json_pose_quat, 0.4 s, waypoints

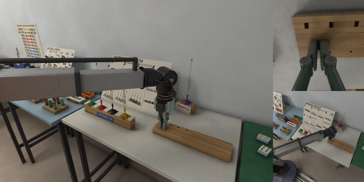R 561 674 43, 0 0 -100, 100 0 0, 4. Base. Camera 796 122 476, -51 76 -41, 83 55 -2
{"arm": {"position": [0.561, 0.674, 0.043], "rotation": [0.000, -0.707, -0.707, 0.000], "gripper": 0.004}, "base": [0.000, 0.000, 0.000]}

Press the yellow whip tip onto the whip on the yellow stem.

{"arm": {"position": [0.514, 0.663, 0.174], "gripper": 0.000}}
